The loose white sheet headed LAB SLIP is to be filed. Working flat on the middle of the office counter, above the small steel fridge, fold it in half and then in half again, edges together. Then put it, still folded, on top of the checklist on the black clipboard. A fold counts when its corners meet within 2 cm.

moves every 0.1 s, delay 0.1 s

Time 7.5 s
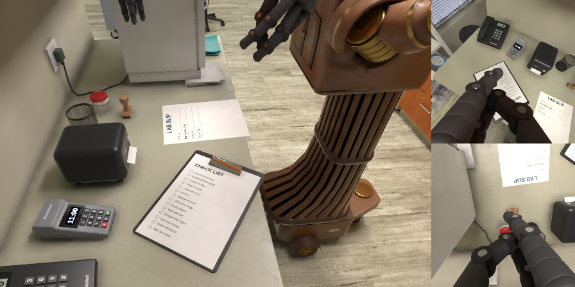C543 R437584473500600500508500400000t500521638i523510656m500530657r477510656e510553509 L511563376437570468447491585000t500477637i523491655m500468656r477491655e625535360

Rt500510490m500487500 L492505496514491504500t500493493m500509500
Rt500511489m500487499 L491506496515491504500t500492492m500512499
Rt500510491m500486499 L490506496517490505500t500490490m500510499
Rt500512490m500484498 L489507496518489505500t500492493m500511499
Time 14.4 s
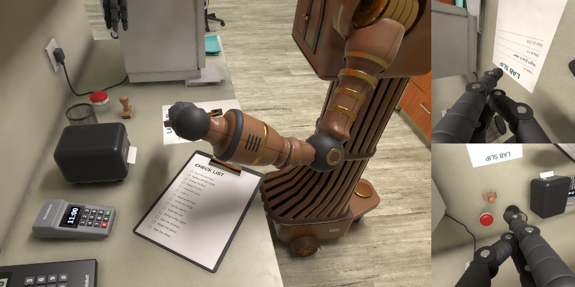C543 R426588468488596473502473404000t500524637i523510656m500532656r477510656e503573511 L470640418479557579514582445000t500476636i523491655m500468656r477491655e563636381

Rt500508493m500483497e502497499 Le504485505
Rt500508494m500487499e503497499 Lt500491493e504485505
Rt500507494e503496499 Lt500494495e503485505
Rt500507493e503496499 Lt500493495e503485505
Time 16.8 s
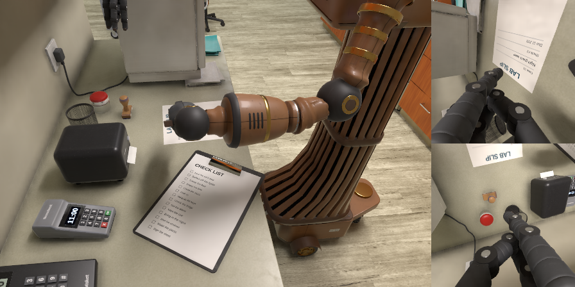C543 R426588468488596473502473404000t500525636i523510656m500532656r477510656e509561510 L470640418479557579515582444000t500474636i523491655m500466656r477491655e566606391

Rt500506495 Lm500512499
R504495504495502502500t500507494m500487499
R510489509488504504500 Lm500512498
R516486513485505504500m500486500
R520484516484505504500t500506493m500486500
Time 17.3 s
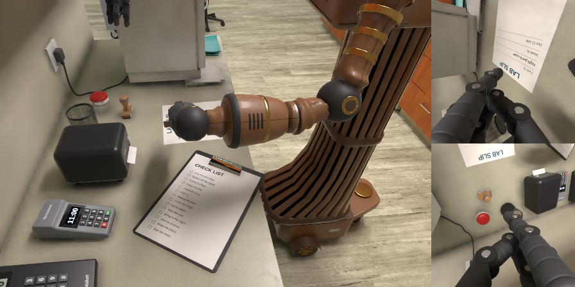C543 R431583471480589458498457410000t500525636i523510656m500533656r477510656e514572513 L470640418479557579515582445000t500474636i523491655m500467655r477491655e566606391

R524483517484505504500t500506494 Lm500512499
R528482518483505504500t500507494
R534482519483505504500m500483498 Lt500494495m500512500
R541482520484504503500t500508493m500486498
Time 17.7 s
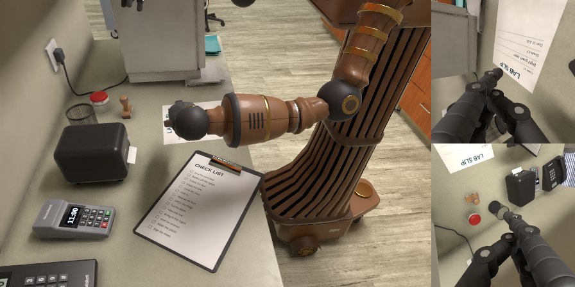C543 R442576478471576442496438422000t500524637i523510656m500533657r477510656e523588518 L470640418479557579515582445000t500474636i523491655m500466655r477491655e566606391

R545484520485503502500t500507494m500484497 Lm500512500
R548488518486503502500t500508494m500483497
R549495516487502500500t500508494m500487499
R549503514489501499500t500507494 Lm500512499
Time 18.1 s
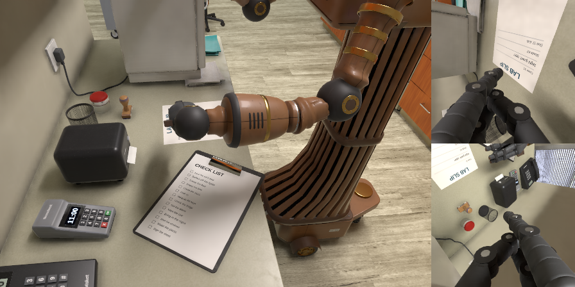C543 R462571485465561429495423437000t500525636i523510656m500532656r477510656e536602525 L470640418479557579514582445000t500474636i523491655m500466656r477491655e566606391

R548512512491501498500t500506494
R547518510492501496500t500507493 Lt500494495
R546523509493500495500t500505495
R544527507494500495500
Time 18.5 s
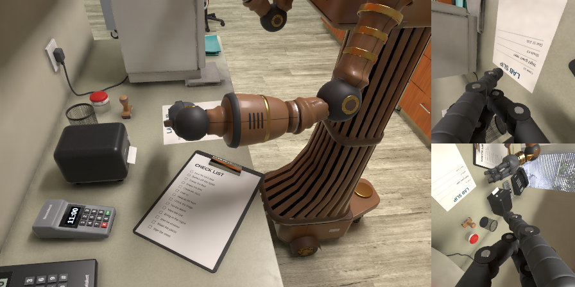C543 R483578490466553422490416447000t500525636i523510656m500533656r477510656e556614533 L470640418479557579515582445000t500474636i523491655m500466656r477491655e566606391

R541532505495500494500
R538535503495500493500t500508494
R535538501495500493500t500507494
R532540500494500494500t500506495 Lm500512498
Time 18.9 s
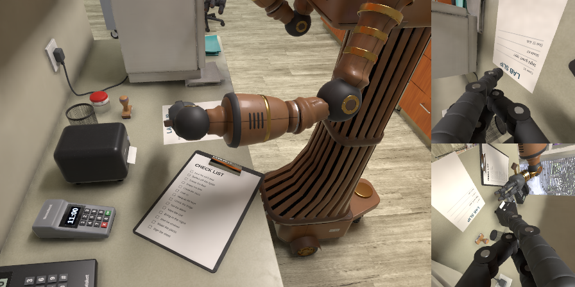C543 R502596491471549418481413455000t500525636i523510656m500533656r477510656e583620538 L470640418479557579515582445000t500474636i523491655m500466656r477491655e566606391

R529543498494500495500m500486498 Lm500512499
R527545498494501495500t500508494
R525546498494502495500t500507495
R524547498495503496500t500506495 Lt500495495
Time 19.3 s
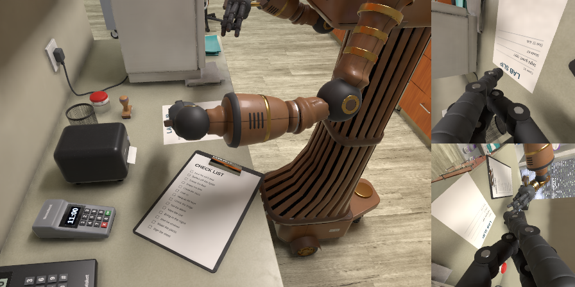C543 R514616490473543414474411463000t500525636i523510656m500533656r477510656e609617542 L470640418479557579514582444000t500474636i523491655m500466656r477491655e566606391

R524547498496503496500m500486499 L498510505500501500500t500495494m500512500
R524546498496504497500t500507494 L496527513500503499500
R525545499496504497500t500509491 L495537515500504499500
R526545499497504497500t500506494m500486500 L496538511500503500500
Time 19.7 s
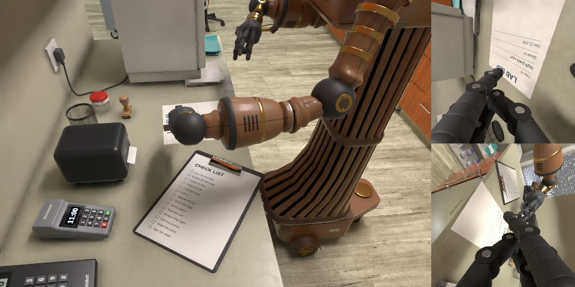C543 R524636489470539413468410471000t500526636i523510656m500533656r477510656e626610543 L468652423483557580513582444000t500475636i523491655m500466656r477491655e562607396

R527544499497504497500 L498535506500502500500
R529543498497505497500m500485499 L500533501t500494495
R530542497496505496500t500507494 L500527500
R531542496495505496500m500485498 L500519499t500493495m500511499
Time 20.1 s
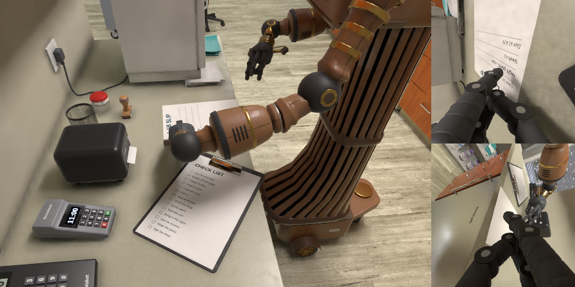C543 R535653488466536413462410477000t500525636i523510656m500533656r477510656e637604542 L468664424484557581512582445000t500475636i523491655m500467656r477491655e556606400

R523530498496504497500t500506495m500486498 L500510500
R510513500 L501504501t500494496
Rt500507494 Lt500492494m500513499
Rt500506495 Lt500491494m500514499
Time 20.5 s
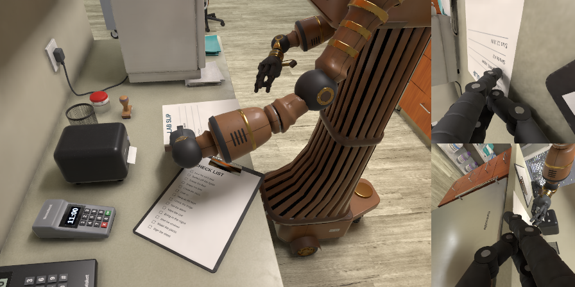C543 R542661487464534413459411482000t500525636i523510656m500532656r477510656e639602542 L468667424484557581512582444000t500474636i523489656m500466656r477489656e555605400

R500499499t500507494 L500501500t500490494i500502500m500515499r500502500
Rm500487499 Lt500490494m500516500
R501500500 L501501502t500490494i500503499m500518500r500504499
R503501501m500486500 L506500511t500490493i500504499
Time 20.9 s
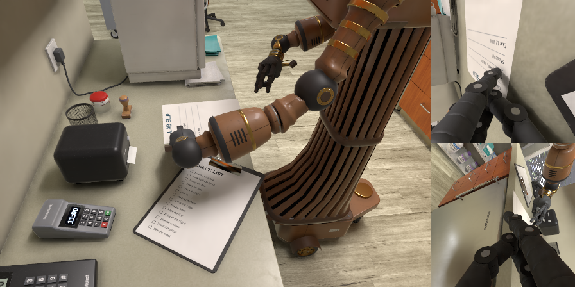C543 R542661487464534413459411482000t500525636i523510656m500533656r477510656e639602542 L468667424484557581512582444000t500473637i523489656m500463657r477489656e555606400

R506502501 L511500521500501500500t500490493i500504499r500504499
R507502501m500486499 L513501525500502500500t500489492m500520499
R508502501t500506495 L513501524r500504499
R508503501m500483497 L513501524500501499500i500504499
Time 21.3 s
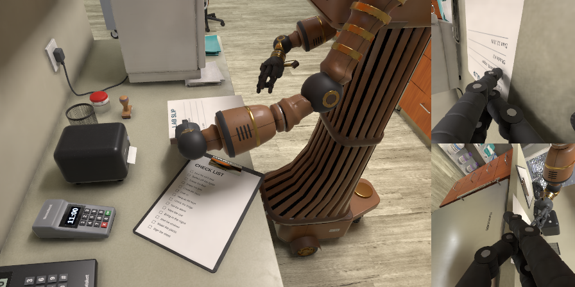C543 R545662487464534413459411482000t500525636i523510656m500533656r477510656e641601542 L473666433485557581510582444000t500472638i523490656m500462657r477490656e562610405

R507503501t500507494m500486498 L513501525500502499500t500490492
Rt500506495 L513501525m500522500
Rt500507493 L513501525500501500500
Rt500507494m500486499 L513501524500502500500
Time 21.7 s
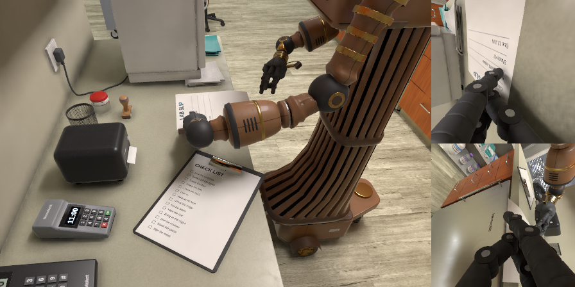C543 R546663488464534413459411482000t500525636i523510656m500533656r477510656e642600542 L479666445487557581509582444000t500472638i523491655m500459657r477491655e569614410

L512501522m500523500
L508502513t500489492
Rt500506495m500486499 Lm500523500r500502499
Lm500522500
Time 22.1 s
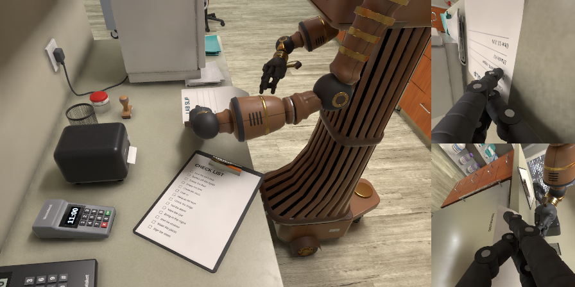C543 R546663488464534413459411482000t500525636i523510656m500533656r477510656e642600542 L482666449488557581509582444000t500473639i523491655m500459657r477491655e572616414

Rt500507494 Lt500489492i500502499
Rt500509492
R500500500t500507495 Li500503499
Rt500507495 Lr500503500
Rt500505496m500486498
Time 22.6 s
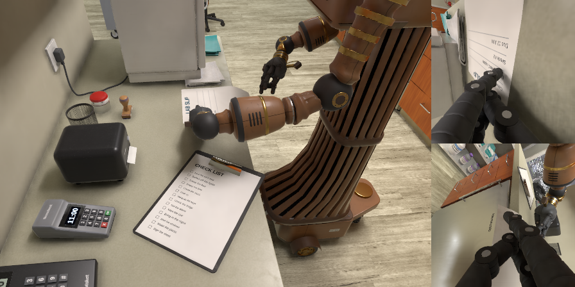C543 R546663488464534413459411482000t500525636i523510656m500533656r477510656e642600542 L482666449488557581509582444000t500473639i523490655m500458657r477491655e572616414

Rt500506495
Rt500507494
Rt500505495m500486499
hold
Rm500486500
R500508500501501500500
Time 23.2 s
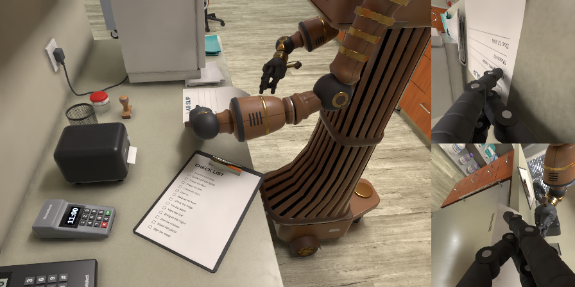C543 R546663488464534413459411482000t500525636i523510656m500533656r477510656e642600542 L482666449488557581509582444000t500473639i523491655m500458657r477490656e572616414

R500528500502503499500
R499543501502504498500m500482497 Li500504500
R498545501502505497500m500485498 Lr500504499
R497540500503506497500m500486499
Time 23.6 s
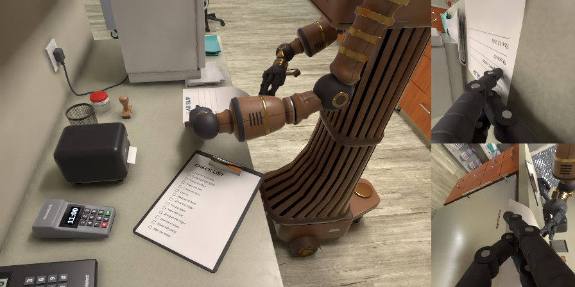C543 R546676488461537416456412482000t500525636i523510656m500532656r477510656e637604542 L482666449488557581509582444000t500473639i523490656m500458657r477490656e572616414

R495532499503506497500 Li500503499r500504498
R491524498502505497500 Li500501500
R484516497500506499500m500486499
R478510496497506502500 L500501500499500499500i500501499
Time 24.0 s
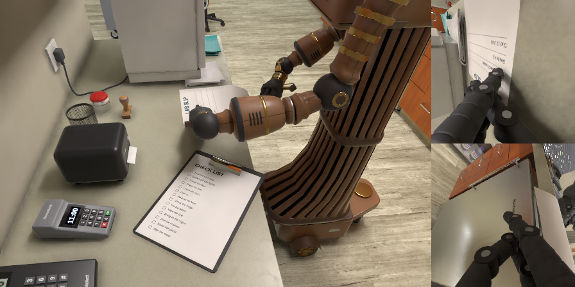C543 R541690487454540421451414485000t500525636i523510656m500533656r477510656e630608540 L482666449488557582509582444000t500473639i523491656m500458657r477492655e572616414

R476506495496506503500m500482497 Li500499500
R480501495495505503500m500485498 L501501500i500499499
R491492497495503503500t500506495m500486498 Li500500499r500502500
R500483499495501503500m500487499 Li500499499
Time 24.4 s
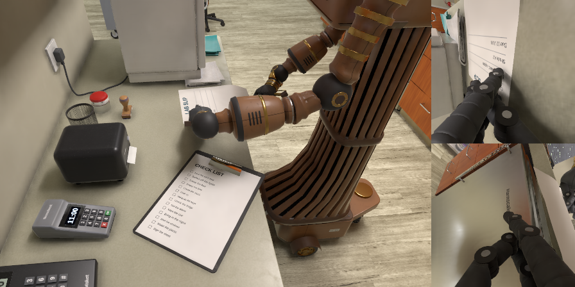C543 R533691486447533422454411494000t500525636i523510656m500532656r477510656e625611539 L482666449488557581509582444000t500473639i523491656m500458657r477492655e572616414

R504477500496500503500 Li500499498
R502473500496499503500t500507495m500485499 Lr500502500
R500473500498497501500t500508495m500484499 Li500495499
R498474501499495500500t500509495m500482499 Li500497499r500502500
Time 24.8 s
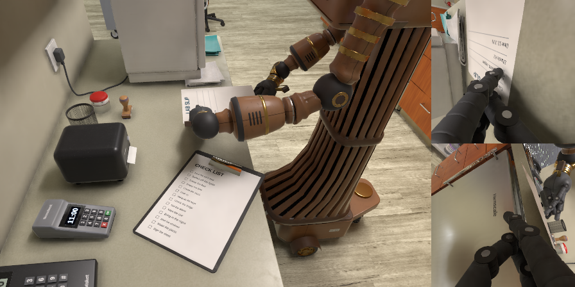C543 R534680485447526420458409499000t500525636i523510656m500533656r477510656e630608539 L482666449488557581509582444000t500473639i523491654m500458657r477491655e572616414

R497474501500494500500t500510494 L500501500i500499501
R497478501500495500500t500510494m500480499 Li500500501
R499488501t500510494m500476498 Lr500504499
Rm500478499 Li500504500
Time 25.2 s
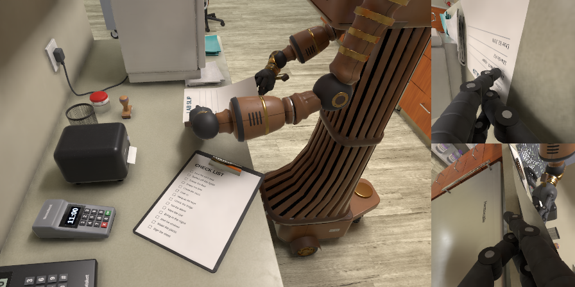C543 R533670486453527416458410495000t500526638i523510656m500535657r477510656e632607540 L482666449488557581509582443000t500473639i523488655m500458657r477490656e572616414

Rm500476499 Li500503500
Rt500510493m500477499 Li500502500r500505499
hold
Rm500477499 Li500501500r500505498
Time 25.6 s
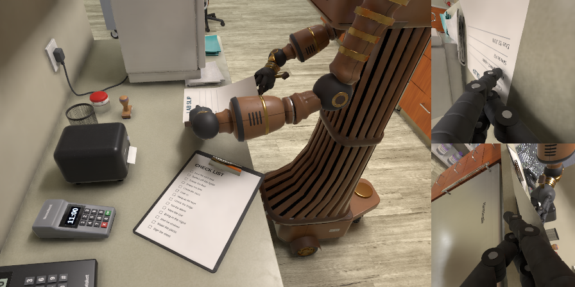C543 R534670486453526416458409495000t500526639i523510656m500537658r477510656e632607540 L482666449488557581509582444000t500473639i523490656m500458657r477490656e572616414

R497494499499501500500t500510493
R492484498498502501500m500476499
R487479497498501501500m500474499
R482480497m500473499 Lr500505499
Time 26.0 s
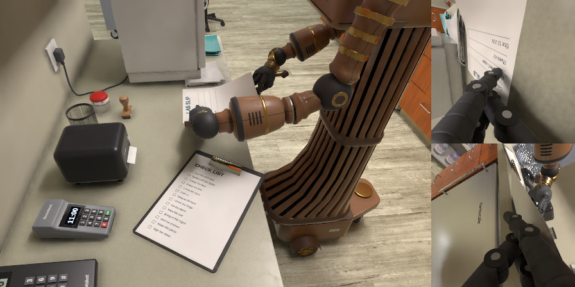C543 R531666485451524416458409498000t500527639i523510656m500539658r477510656e632607539 L482666449488557581509582444000t500473639i523490656m500458657r477490655e572616414

R478482498501499499500t500509493 Li500502500
R476484499505497497500t500510493
R475487500509495496500t500510493m500473499 Li500502499
R475491501511494495500 Li500500499
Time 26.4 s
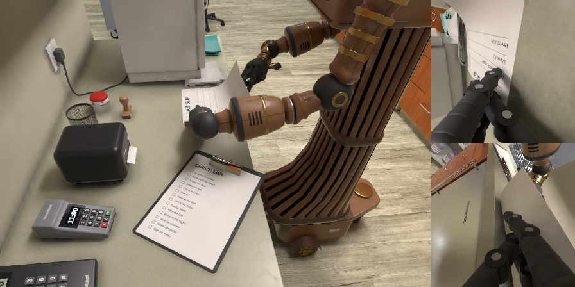C543 R522658485455530416456410492000t500524641i523510656m500538658r477510656e626610538 L482666449488557581509582444000t500473639i523490656m500458657r477491655e572616414

R475494501511495497500t500510493m500475499
R475497500510495502500 Li500502499
R475498499509495505500 Li500501500
R474499499509495506500 Lr500505499
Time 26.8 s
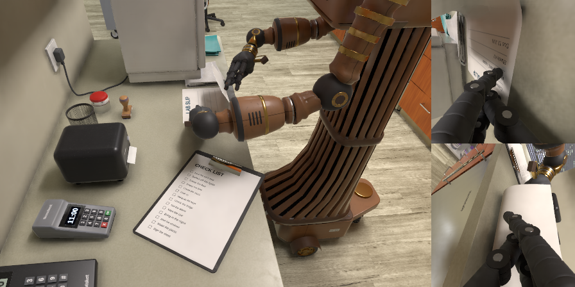C543 R509656485462544419458413473000t500525641i523510656m500538658r477510656e616614537 L482666449488557581509582444000t500473639i523490655m500458657r477491655e572616414

R473499499509495506500
R473499499509495506500
R474500499508495506500 L501498500
R473501499508495506500 L501493500
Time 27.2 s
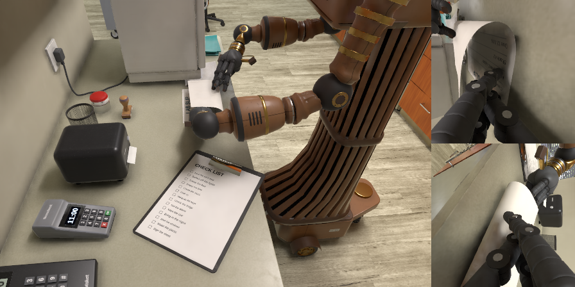C543 R499656485463550422467414460000t500525641i523510656m500538658r477510656e604618535 L482666449488557581509582444000t500473639i523491655m500458657r477491656e572616414

R479500499506496505500 L501490494
R491499500 L501489483r500499500
R499500500 L502486473r500496501
L502480468
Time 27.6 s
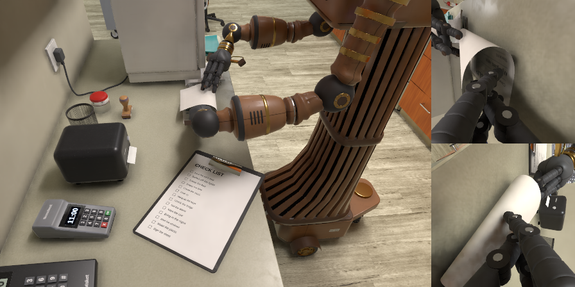C543 R492656485464554423474416453000t500525641i523510656m500538658r477510656e598619535 L482662444488558581509582443000t500473639i523491655m500458657r477495655e573615408

L502482474
L501491488
hold
hold
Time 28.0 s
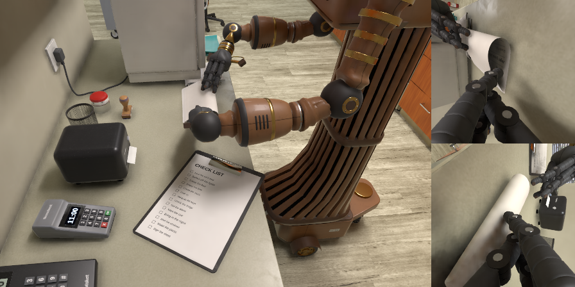C543 R492656484464554424474416453000t500525641i523510656m500538658r477510656e598618535 L482657435488557581509582443000t500473639i523491655m500458657r477491655e574613403

L500500501m500522500
Lt500490493m500521499
Lt500491493m500521499
R501500499 Lm500521499
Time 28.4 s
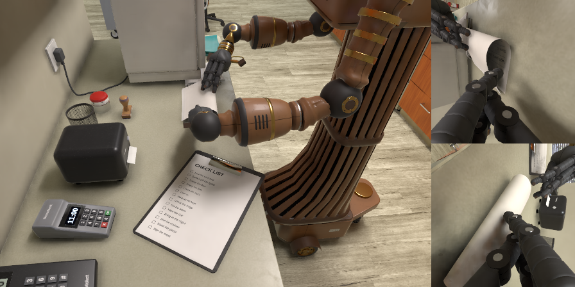C543 R492656485464554424474416453000t500525641i523510656m500538658r477510656e598618535 L482657436488557581509582443000t500473640i523491655m500457657r477491655e573613403

Lt500491494m500520498
Lt500492494m500527496
hold
Lm500524496
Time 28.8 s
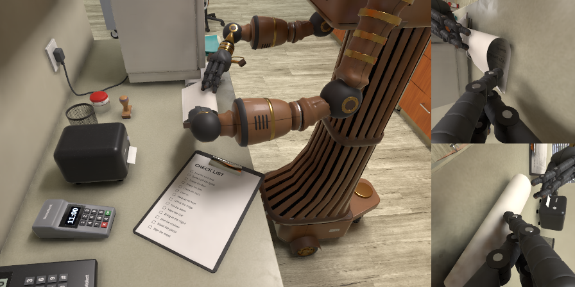C543 R492657485464554424474416453000t500525641i523510656m500538658r477510656e599618534 L482657436488557581509582443000t500472639i523491655m500464656r477491655e573613403

L503499501500499500500t500494495m500522497
R501501500501497501500 L515494507499494500500t500493493m500520498
R502503500502495502500 L527488514498489499500m500519499
R504503500501495502500 L530487521498486499500t500494493
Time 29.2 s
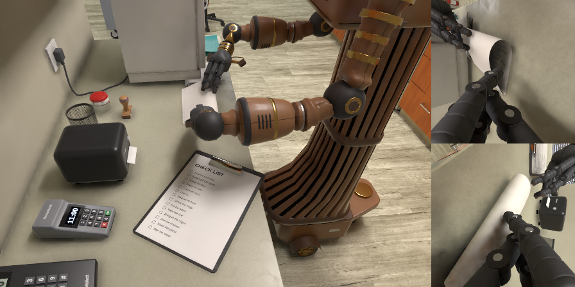C543 R492657484466554423476416452000t500525641i523510656m500538658r477510656e597619535 L486655438483559579513581443000t500472638i523491655m500465656r477491655e584616403

R507501500501496501500 L527489525498486499500t500494492m500519499
R506501500500497500500 L518493527498488500500t500493491m500518499
R503502500500498500500 L507498527499491500500t500493491m500520498
R498502500500498500500 L498504531500495499500t500495493m500516499
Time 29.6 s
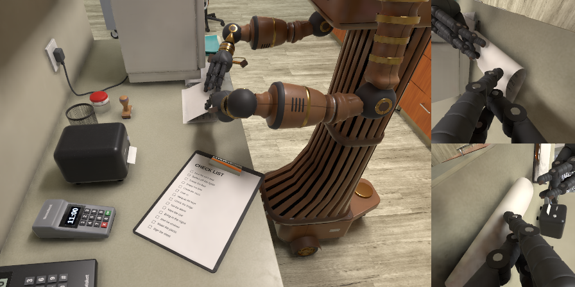C543 R495658484469554422480416450000t500525641i523510656m500538658r477510656e598619536 L497651450468561572526579444000t500475638i523491655m500467656r477491655e600619412

R497502499 L494510533t500494493m500515500
R498503500501500499500 L496515522t500494492
R501505500502500499500 L500519508
R502507499502499500500 L502519500
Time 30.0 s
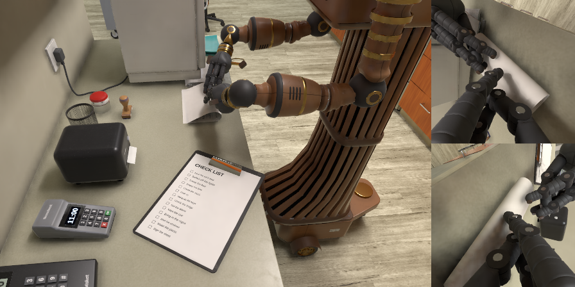C543 R494659484471555422479417449000t500525641i523510656m500538658r477510656e596619535 L494656459468562572527579445000t500477638i523491655m500468657r477491656e599620424

R502508499 L502516499t500490491m500513499
R500509500501500499500 L501513499t500490493m500514499
R500509501501500499500 L500511501t500488492m500515499
R500508501502500500500 L500509501t500486491m500516499
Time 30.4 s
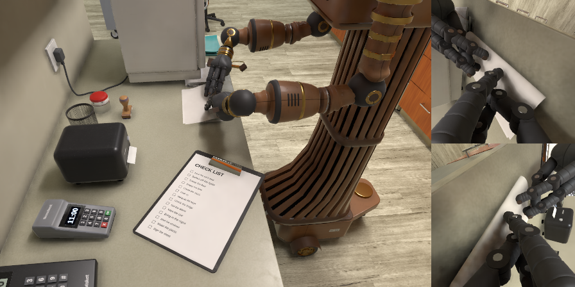C543 R494664484472557423479418447000t500525641i523510656m500538658r477510656e596619535 L495664459468561572527579445000t500478638i523491655m500468657r477491656e599620424

R501507500502500500500 L500506500t500487492m500517499
R501505499502500499500 L501503499t500487491
R500504500 Lt500484488m500520499
Lt500486491
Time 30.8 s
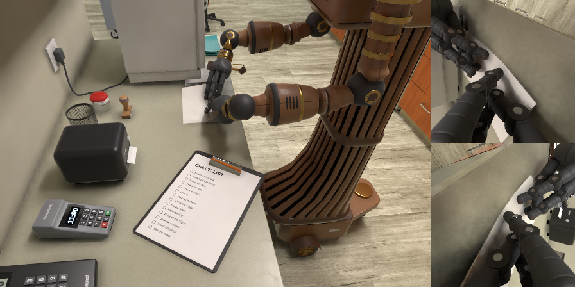C543 R494666484472559424479419445000t500525641i523510656m500538658r477510656e595619535 L495666459468561572527579445000t500475639i523491655m500465658r477491656e599620424

R500501500 Lt500488492
R500501500i500499500r500498500 Lt500486489
hold
Rr500497499 L500499500500499500500t500486489
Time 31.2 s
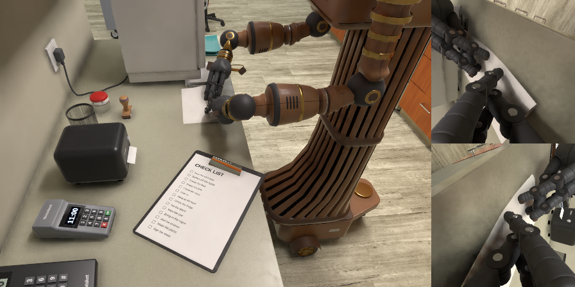C543 R494666484472559424479419445000t500525641i523511656m500538658r477511656e595619535 L495666459468562572527579445000t500474640i523491655m500463658r477491656e599620424

Ri500498499r500498499 L502497496499494499500
Ri500498499r500497499 L505494492497488498500t500486490m500525498
Ri500497499r500497499 L507495491496485498500
Rr500496499 L507497492497485498500
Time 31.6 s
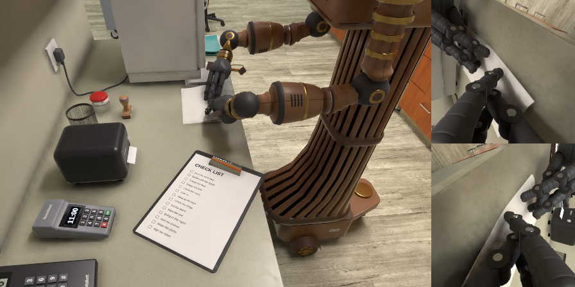C543 R494666484472559424479419445000t500525641i523510656m500538658r477511656e595619535 L497664456459565564537576447000t500474640i523491655m500463658r477491656e606620425

L507498491497485498500t500488491m500523499
Rr500496499 L506499491497485498500t500489492m500524499
Ri500497499 L503504495498490499500
R501500500r500495499 L501508499m500526499
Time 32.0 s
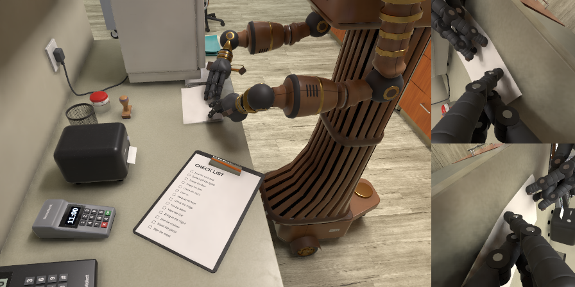C543 R494666484472559424479419445000t500525641i523510655m500538658r477510656e595619535 L499664453449568553549573452000t500473639i523491655m500461657r477491656e614618429

R501492501500498500500 L500506500m500527499
R502483502500496500500i500497500
R515481511502498499500i500500501r500500499
R530488520504500498500i500501500r500502500
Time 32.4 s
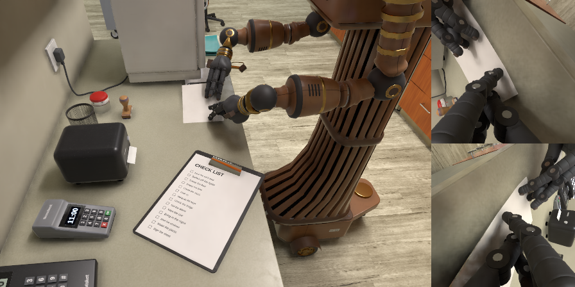C543 R497661486475560424480420443000t500525641i523508656m500538658r477506655e597619536 L499666452448568552549573453000t500473640i523491655m500460658r477489656e614618429

R525502515503501499500i500501500r500503501 Lr500502499
R510515505 Lr500503499
R501517500i500498499
R498511500i500498499
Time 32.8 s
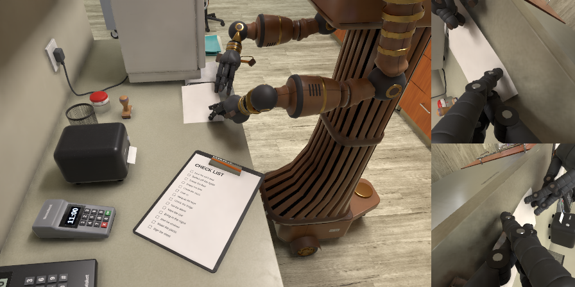C543 R504665490475563426479422441000t500525641i523503654m500538658r477509656e604618539 L499666453448568552549573453000t500473640i523491655m500460658r477490655e614618429

R498497500i500506501
R500486502501500500500i500508501 Lr500503499
R500483513505505498500
R498488525508510497500i500508501
